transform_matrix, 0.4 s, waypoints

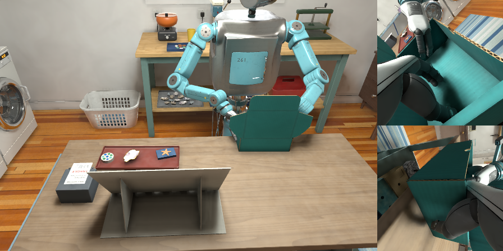R 513 -110 805, 62 -6 -78, 11 99 1, 4, tips 12 36 123, 25 54 124, 5 56 123. L 522 47 798, 1 0 -100, 3 100 0, 59, tips 14 -11 125, 21 -84 125, 4 -85 125. Base. Camera 1522 -397 1592, -82 4 -57, 5 100 0
right matrix: -0.778 0.109 0.618 0.513 0.090 0.994 -0.063 -0.110 -0.621 0.007 -0.784 0.805; gripper: 0.004; thumb: 0.012 0.036 0.123; index: 0.025 0.054 0.124; middle: 0.005 0.056 0.123
left matrix: -0.999 0.035 0.005 0.522 0.035 0.999 0.000 0.047 -0.005 0.000 -1.000 0.798; gripper: 0.059; thumb: 0.014 -0.011 0.125; index: 0.021 -0.084 0.125; middle: 0.004 -0.085 0.125
base: 0.000 0.000 0.000

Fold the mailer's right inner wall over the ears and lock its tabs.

right matrix: -0.786 0.068 0.614 0.529 0.053 0.998 -0.044 -0.114 -0.616 -0.002 -0.788 0.808; gripper: 0.000; thumb: 0.018 0.061 0.113; index: 0.020 0.038 0.116; middle: 0.005 0.050 0.120
left matrix: -1.000 -0.001 0.001 0.530 -0.001 1.000 -0.001 0.048 -0.001 -0.001 -1.000 0.804; thumb: 0.015 -0.009 0.125; index: 0.021 -0.085 0.125; middle: 0.004 -0.084 0.126
